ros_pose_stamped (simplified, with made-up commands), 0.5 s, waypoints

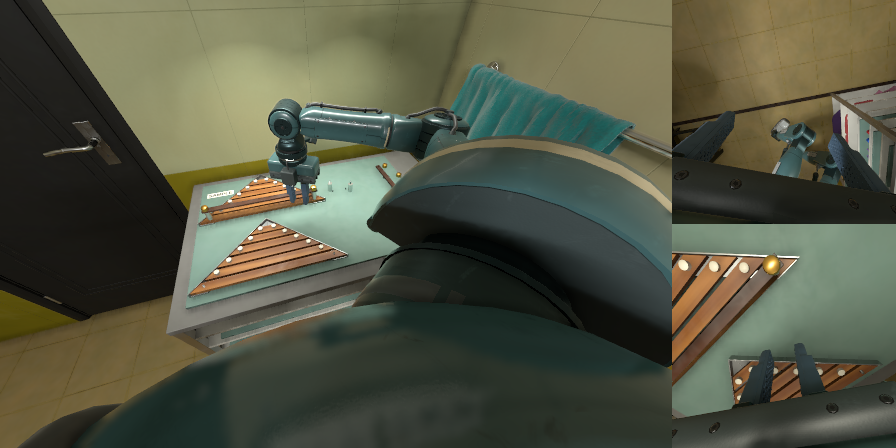R 439 -350 100, 0 0 -100, -90 -44 0, 26. L 302 435 238, 1 0 -100, 52 -85 0, 110. Base. Head -51 48. Camera 79 -61 503, 42 -52 -75, -78 -63 0
right_pose: {position: {x: 0.4388, y: -0.3504, z: 0.1001}, orientation: {x: -0.848, y: 0.530, z: 0.000, w: 0.001}}
right_gripper: {position: 0.0257}
left_pose: {position: {x: 0.3020, y: 0.4353, z: 0.2376}, orientation: {x: 0.963, y: 0.270, z: 0.005, w: 0.000}}
left_gripper: {position: 0.1100}
base: {forward: 0.0000, left: 0.0000, turn_left: 0.000}
head: {pan: -0.891, tilt: 0.842}

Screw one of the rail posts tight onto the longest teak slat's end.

right_pose: {position: {x: 0.4138, y: -0.5519, z: 0.0890}, orientation: {x: -0.901, y: 0.434, z: -0.001, w: 0.000}}
left_pose: {position: {x: 0.3020, y: 0.4353, z: 0.2375}, orientation: {x: 0.963, y: 0.270, z: 0.005, w: 0.000}}
base: {forward: 0.0002, left: 0.0001, turn_left: 0.000}
